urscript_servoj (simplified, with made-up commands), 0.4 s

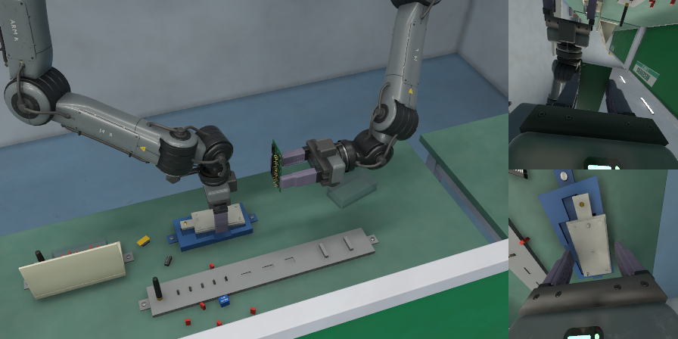R joints 5 13 -62 86 -41 -73 15, 208 5 37, -1 0 -100, -100 7 1, 76. L joints 11 50 -62 84 -32 56 6, 280 130 200, 0 -100 0, 100 0 0, 49. Torso joints 653. Base. Camera 999 -158 969, -68 22 -70, 31 95 -1
right: servoj([0.0844, 0.2310, -1.0743, 1.5058, -0.7142, -1.2753, 0.2677])
right: rq_move(49)
left: servoj([0.1984, 0.8803, -1.0856, 1.4578, -0.5638, 0.9746, 0.1049])
left: rq_move(122)
set_torso([0.653])
set_base([0.000, 0.000, 0.0000])

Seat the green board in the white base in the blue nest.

right: servoj([0.0961, 0.2346, -1.0964, 1.4919, -0.6934, -1.2597, 0.2654])
left: rq_move(132)
set_base([0.000, 0.000, 0.0001])
